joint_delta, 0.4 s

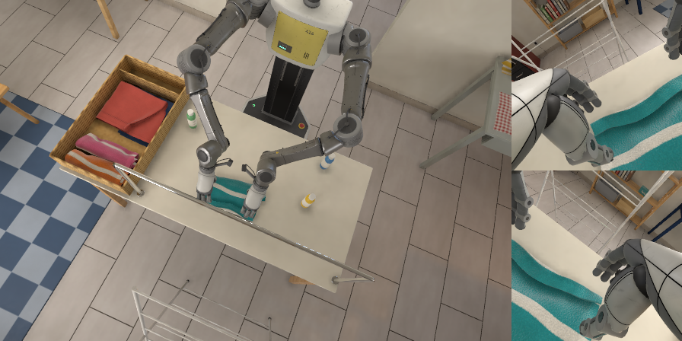R joints 88 32 -110 72 73 -35 70, 809 -87 911, -12 7 -99, 99 12 -11, 71, tips 12 8 134, 25 95 136, 7 95 136, -12 95 132. L joints 82 34 -99 77 59 -50 86, 792 81 911, -10 -9 -99, -99 -10 11, 65, tips 12 -11 135, 25 -92 136, 7 -92 136, -11 -92 131. Torso joints 772. Base. Camera 1134 121 2218, -35 -5 -93, -39 92 10

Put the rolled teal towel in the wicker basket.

R513529508569517470512520t498490500i500510500m500510500r500510500 L501531515574515473520526t497513499i500488499m500487499r500488500 B500500500
